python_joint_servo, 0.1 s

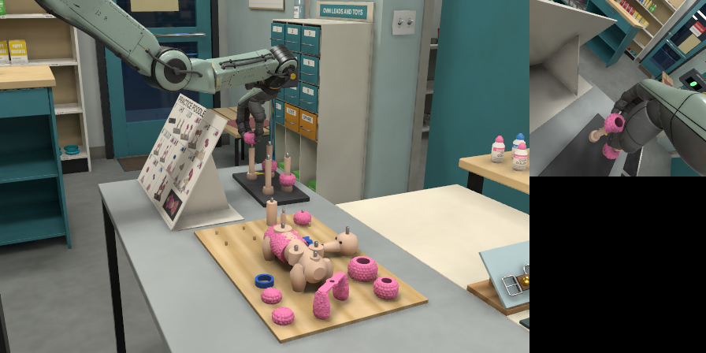R joints -18 44 52 37 -94 -84, 646 313 931, 0 0 -100, -27 96 0, 35, tips 19 26 149, 31 81 150, 8 81 149, -14 52 67. Torso joints 718. Camera 206 -1209 1327, 29 90 -32, 95 -30 0
arm.servo_j([-0.313, 0.759, 0.914, 0.645, -1.633, -1.474])
arm.gripper.move(0.035)
arm.move_thumb(0.019, 0.026, 0.149)
arm.move_index(0.031, 0.081, 0.150)
arm.move_middle(0.008, 0.081, 0.149)
arm.move_ring(-0.014, 0.052, 0.067)
torso.move(0.718)

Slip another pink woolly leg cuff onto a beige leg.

arm.servo_j([-0.314, 0.760, 0.890, 0.642, -1.614, -1.488])
arm.gripper.move(0.021)
arm.move_thumb(0.021, 0.045, 0.145)
arm.move_index(0.030, 0.070, 0.147)
arm.move_middle(0.007, 0.073, 0.147)
